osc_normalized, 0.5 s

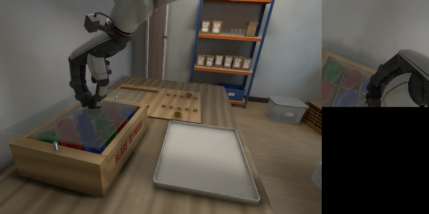R 800 -207 158, 1 1 -100, 86 -51 0, 13, tips 22 50 176, 34 85 178, 9 84 178, -14 61 80, -31 59 72. Base. Camera 632 285 376, -4 -91 -42, -100 2 6

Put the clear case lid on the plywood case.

[0.002, 0.008, -0.104, -0.028, -0.030, -0.014, 1.00, 0.000, 0.000, 0.000, 0.000, 0.000, 0.000, 0.000, 0.000, 0.000, 0.000, 0.000, 0.000, 0.000, 0.000, 0.000, 0.000, 0.000, 0.000]
